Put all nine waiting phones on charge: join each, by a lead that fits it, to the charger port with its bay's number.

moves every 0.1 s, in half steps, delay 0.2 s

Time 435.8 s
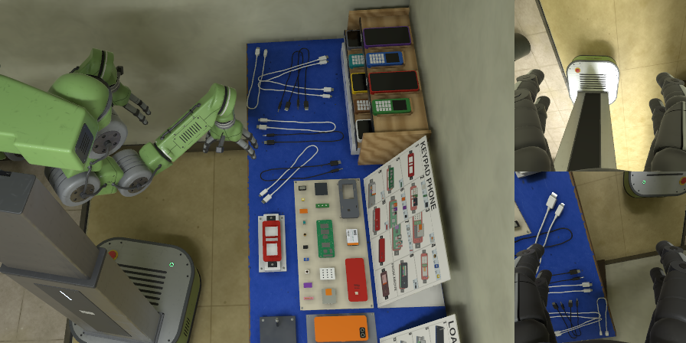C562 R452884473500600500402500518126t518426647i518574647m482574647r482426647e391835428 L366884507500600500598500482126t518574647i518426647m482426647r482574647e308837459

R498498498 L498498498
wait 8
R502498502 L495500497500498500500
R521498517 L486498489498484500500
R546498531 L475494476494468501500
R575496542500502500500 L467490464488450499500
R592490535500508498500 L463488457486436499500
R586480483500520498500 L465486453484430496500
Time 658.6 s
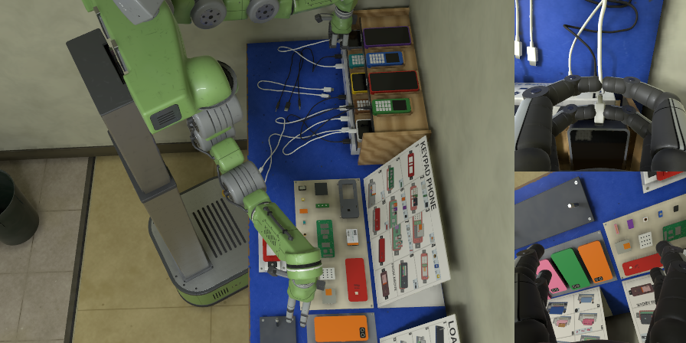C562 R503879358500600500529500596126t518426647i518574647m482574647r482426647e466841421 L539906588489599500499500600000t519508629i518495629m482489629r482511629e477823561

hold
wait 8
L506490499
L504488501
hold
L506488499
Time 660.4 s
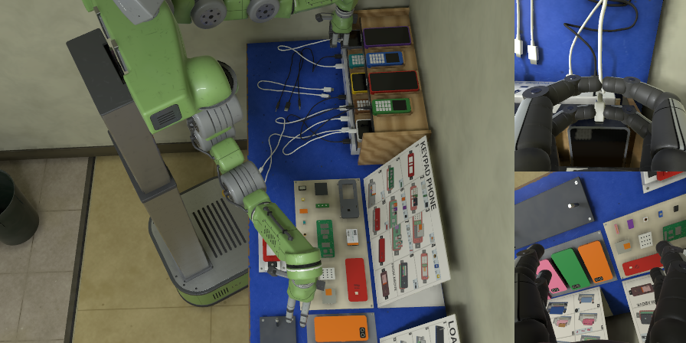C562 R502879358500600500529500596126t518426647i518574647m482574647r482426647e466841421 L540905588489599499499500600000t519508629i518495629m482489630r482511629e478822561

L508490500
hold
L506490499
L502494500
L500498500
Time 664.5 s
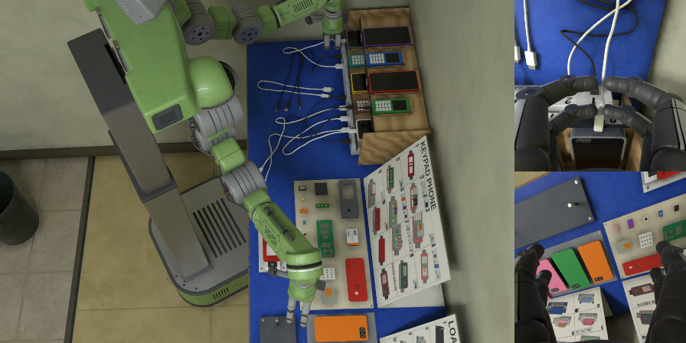C562 R503879358500600500529500596126t518426647i518574647m482574647r482426647e466841421 L535906588500600500500500600003t519510631i518491630m482491631r482510631e464843557

L498496500t500496500i500505500
L498490500t500495499i500506499
L497490497t500499499i500504499r500499500
L496494499t500495496i500508495m500506497r500493496
Lt500492494i500511492m500510495r500490494
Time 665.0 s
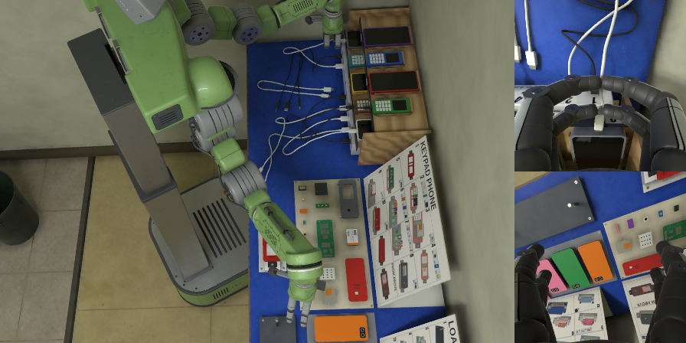C562 R503879358500600500529500596126t518426647i518574647m482574647r482426647e466841421 L535905588500600500500500600000t519507633i518494633m482490630r482511631e464843557

Lm500508496
Lr500494497
Lm500506497
Li500511492
Li500510493m500505497
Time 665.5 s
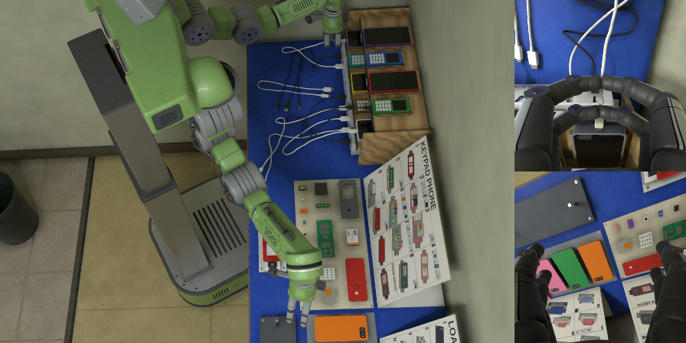C562 R503879358500600500529500596126t518426647i518574647m482574647r482426647e466841421 L535905588500600500500500600000t519508632i518495632m482494629r482506629e464843557

L498500500t500498496i500502496m500500499r500500499
L498502500t500506498i500492498m500492501r500508501
Lt500510499i500488499m500488502r500512502
L500500502498500498500t500510501i500488501
L507498504498502489500
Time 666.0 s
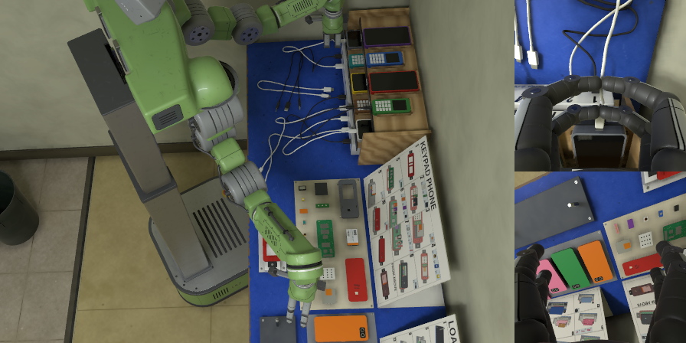C562 R503879358500600500529500596126t518426647i518574647m482574647r482426647e466841421 L535905588500600500500500600003t519511630i518491630m482490629r482510629e464843557

L509496504500502484500t500502500
L504496501i500499500
hold
hold
hold
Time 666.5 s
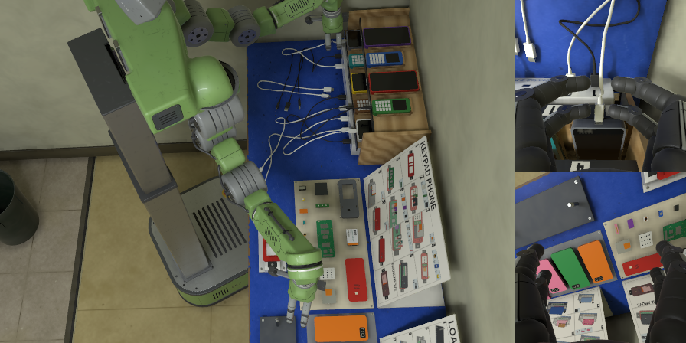C562 R503879358500600500529500596126t518426647i518574647m482574647r482426647e466841421 L537905588508600500501500600021t519519631i518482631m482482631r482518631e461845557

hold
L503512503500504473500
L507522504498508452500
L500516502500506465500
L498502502499500485500t500497500i500503500m500503500r500497500
Lt500494500i500505500m500505500r500495500
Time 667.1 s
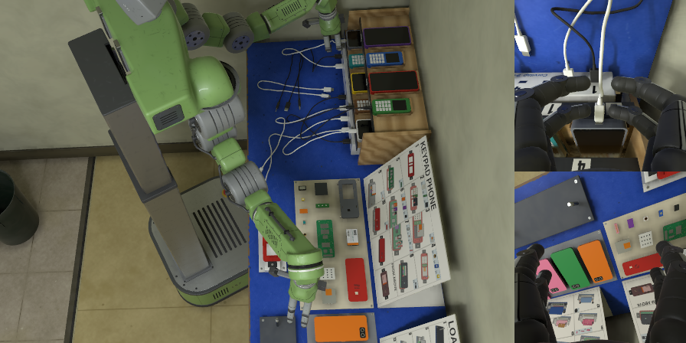C562 R503879358500600500529500596126t518426647i518574647m482574647r482426647e466841421 L539908588527596499504500600021t519519631i518482631m482482631r482518631e452854555

Li500505500m500505500r500495500
Lt500496500i500505500m500505500r500495500
Lt500497500i500505500m500505500r500495500
Lt500497500i500505500m500500499r500499500
Lt500497500i500505500m500499500
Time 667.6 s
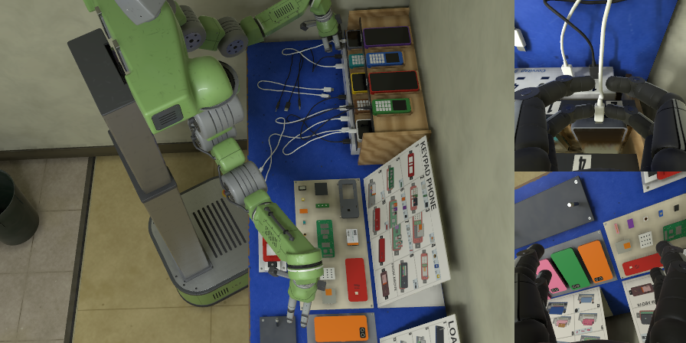C562 R503879358500600500529500596126t518426647i518574647m482574647r482426647e466841421 L539908588530595498504500600009t519512631i518488631m482487631r482513631e451854555

Lt500496500i500505500r500500499
Lt500496500i500504500
Lt500496500i500505500
Lt500496500i500506500
L498496500500500508500t500496499i500506499
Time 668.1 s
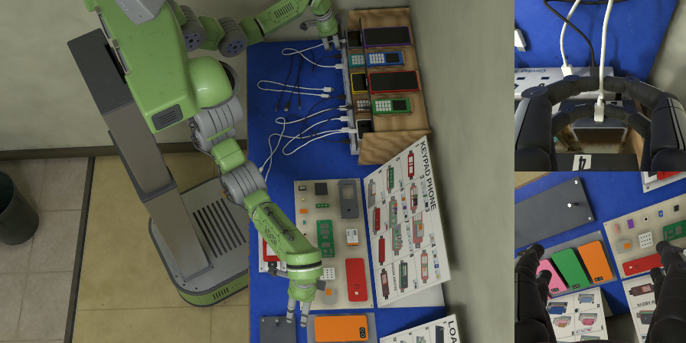C562 R503879358500600500529500596126t518426647i518574647m482574647r482426647e466841421 L539908588530595498504500600000t519507631i518494631m482486631r482513631e451854555

L496492499500498516500t500495499
L498490500502496519500t500494499
L498490500501496521500t500496498i500504497m500501499
L498490500501496521500t500494495i500512492m500509496r500492496
L498490500499496520500t500490491i500519486m500515491r500485491
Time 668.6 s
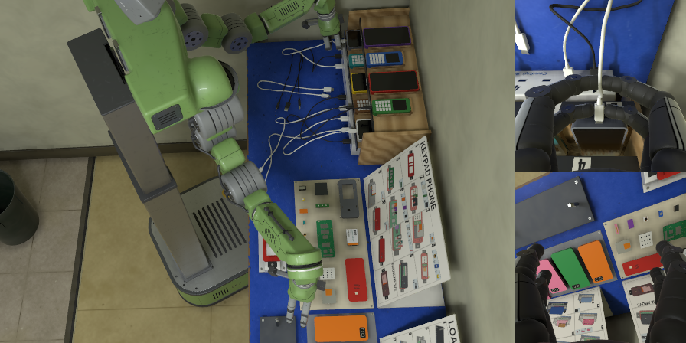C562 R503879358500600500529500596126t518426647i518574647m482574647r482426647e466841421 L539907588519598500502500600000t519505633i518494634m482486631r482513631e458849556

L496490499499496520500t500487489i500523482m500519488r500481488
L498490500500498518500t500487490i500523483r500482489
L498494500499498512500
hold
hold
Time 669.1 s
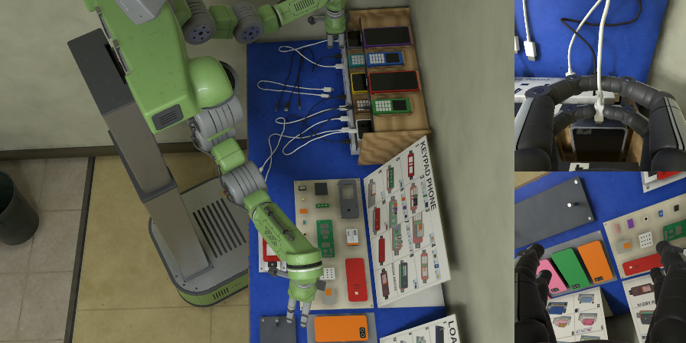C562 R503879358500600500529500596126t518426647i518574647m482574647r482426647e466841421 L538905588501600500499500600000t519505631i518495632m482488630r482511630e467840558

hold
L502498500
L504498501
L508496502
L510494500
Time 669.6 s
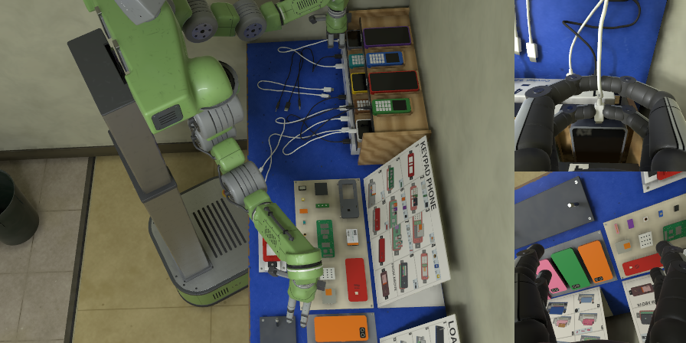C562 R503879358500600500529500596126t518426647i518574647m482574647r482426647e466841421 L538905588500600500498500600000t519505631i518495632m482488630r482511630e467839558

L512494501i500522484
L512494501
Lm500518489
hold
hold
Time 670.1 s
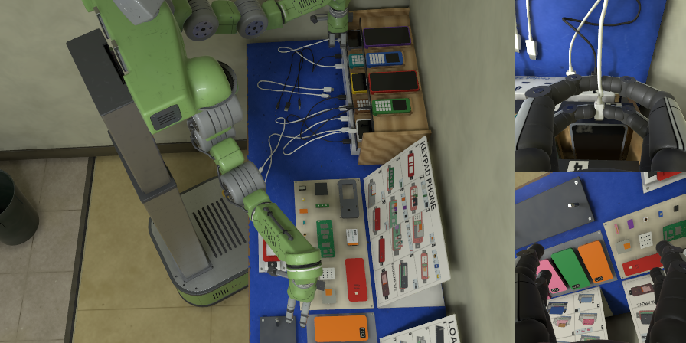C562 R503879358500600500529500596126t518426647i518574647m482574647r482426647e466841421 L540904588500600500498500600000t519505631i518495632m482488630r482511630e469837558

hold
hold
L504500499t500490492i500520486m500516491r500485491
L506502499t500494495i500513491m500510495r500490495
L508502500t500499498i500506496m500504499r500497499
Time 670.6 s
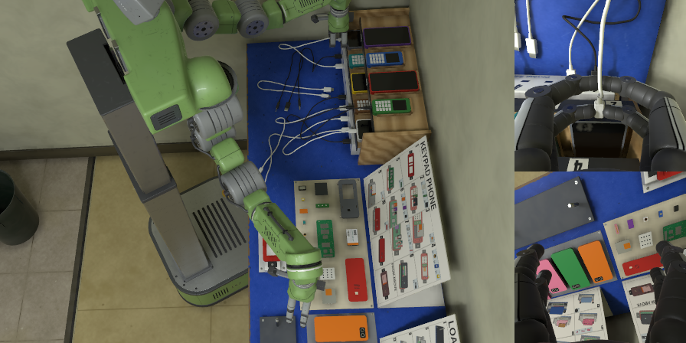C562 R503879358500600500529500596126t518426647i518574647m482574647r482426647e466841421 L540904588500600500498500600000t519505631i518495632m482488630r482511630e469837558

L508500500t500499498i500505496m500503499
Lt500499498
L500500500t500494496i500511493m500510495r500490495
Lt500489492i500518487m500516490r500484490
Lt500487491i500520485m500518488r500482488
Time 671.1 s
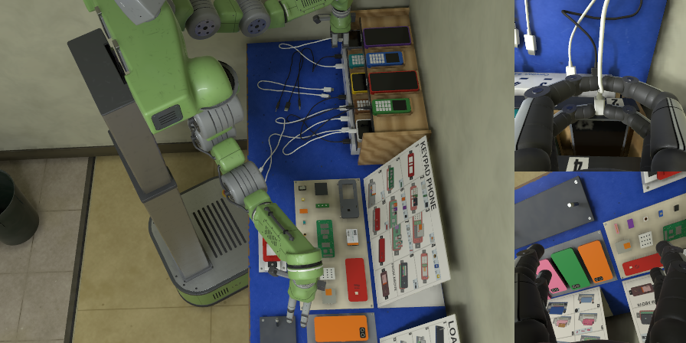C562 R503879358500600500529500596126t518426647i518574647m482574647r482426647e466841421 L541905588500600500498500600000t519507630i518495631m482488631r482511630e470836559

hold
Lt499487492i500520486m500518489
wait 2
L496500501t500487492i500521486
Lt500489493i500517488m500515490r500484490
Lt500498497i500505494m500507495r500493495
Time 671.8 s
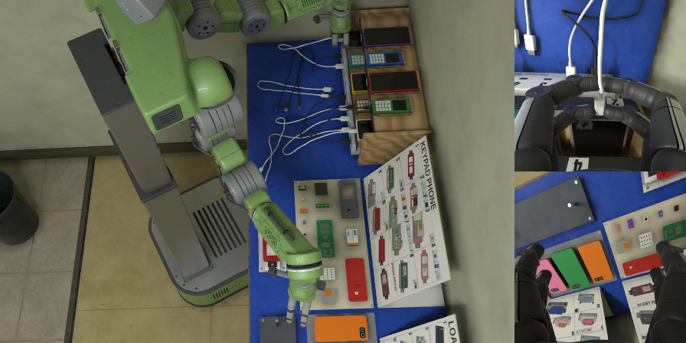C562 R503879358500600500529500596126t518426647i518574647m482574647r482426647e466841421 L541905588500600500498500600000t518506630i518496631m482488630r482511630e470836559

Lt500508500i500492498m500498499r500502499
Lt500511502i500488500m500495501r500505501
Lt500509502i500487501m500495501r500506501
Lt500504500
Li500497500m500499500r500502500
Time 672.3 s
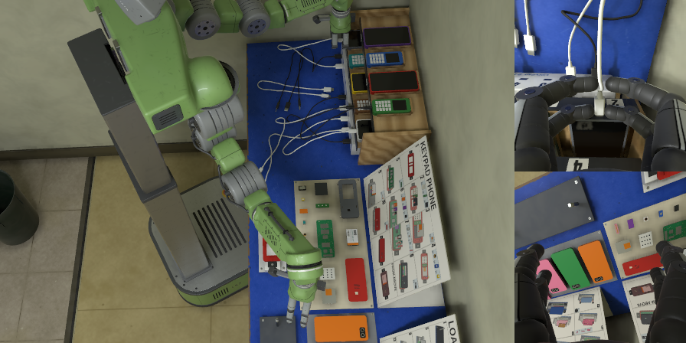C562 R503879358500600500529500596126t518426647i518574647m482574647r482426647e466841421 L541905588500600500498500600014t518516631i518486630m482484630r482515630e470836559

hold
L490500500501502494500i500501500r500499500
L477502501501502486500
L469504501500502482500
L467502503498502481500
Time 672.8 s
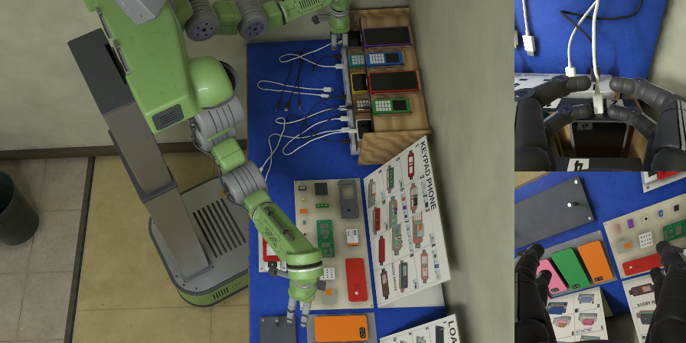C562 R503879358500600500529500596126t518426647i518574647m482574647r482426647e466841421 L540905588505600500499500600018t518517630i518483631m482483631r482517630e465842557

L475502503499502485500
hold
hold
hold
hold
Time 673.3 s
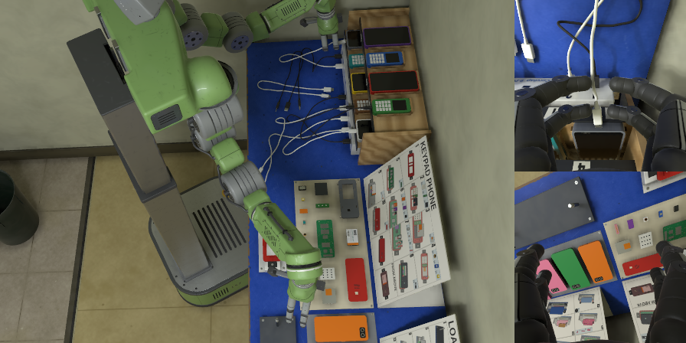C562 R503879358500600500529500596126t518426647i518574647m482574647r482426647e466841421 L535906588515599500501500600018t518517630i518483631m482483631r482516630e456850556

hold
L495502495500490492500
L494508490500480484500
L494512492500484482500
L497512497502494482500
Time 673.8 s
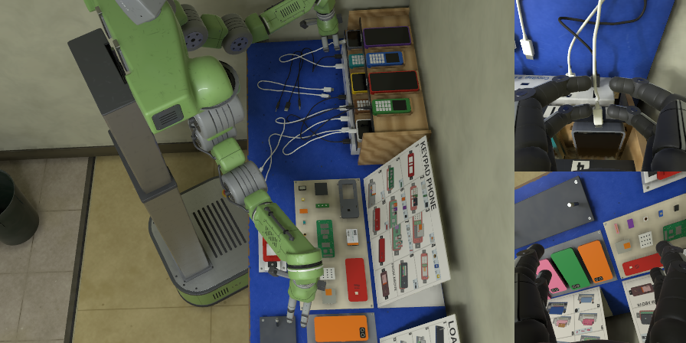C562 R503879358500600500529500596126t518426647i518574647m482574647r482426647e466841421 L535907587520598501493500600017t518517630i518483631m482483631r482516630e453853554

L498510500501498488500
hold
hold
hold
Lt500495500i500505500m500505500r500495500
